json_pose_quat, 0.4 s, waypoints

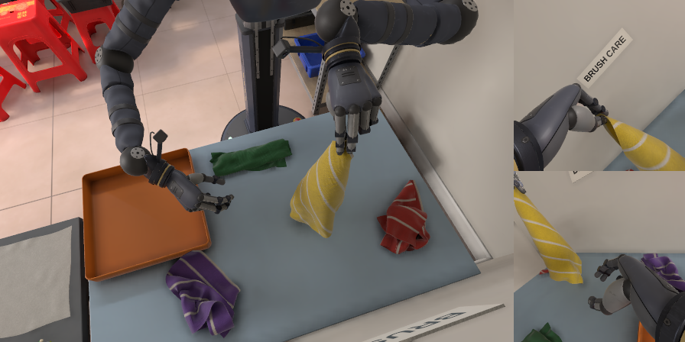R 514 -281 151, -1 82 -57, 98 11 14, 40, tips 15 19 124, 24 74 125, 6 74 125, -10 40 66, -21 39 60. L 601 -47 390, 57 0 -82, -79 25 -55, 0, tips 15 -39 125, 24 -49 125, 7 -49 126, -10 -43 56, -22 -42 51. Base. Camera 829 -262 847, -44 10 -89, 28 96 -3
{"right": {"position": [0.514, -0.281, 0.151], "rotation": [0.300, -0.566, -0.682, -0.353], "gripper": 0.040, "thumb": [0.015, 0.019, 0.124], "index": [0.024, 0.074, 0.125], "middle": [0.006, 0.074, 0.125], "ring": [-0.010, 0.040, 0.066], "little": [-0.021, 0.039, 0.060]}, "left": {"position": [0.601, -0.047, 0.390], "rotation": [0.237, -0.584, 0.755, -0.182], "gripper": 0.000, "thumb": [0.015, -0.039, 0.125], "index": [0.024, -0.049, 0.125], "middle": [0.007, -0.049, 0.126], "ring": [-0.010, -0.043, 0.056], "little": [-0.022, -0.042, 0.051]}, "base": [0.000, 0.000, 0.000]}

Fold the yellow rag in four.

{"right": {"thumb": [0.015, 0.020, 0.124]}, "left": {"position": [0.601, -0.047, 0.392], "rotation": [0.237, -0.584, 0.755, -0.181], "thumb": [0.017, -0.058, 0.119], "index": [0.022, -0.042, 0.123], "middle": [0.006, -0.040, 0.122], "ring": [-0.010, -0.042, 0.056], "little": [-0.021, -0.041, 0.052]}}
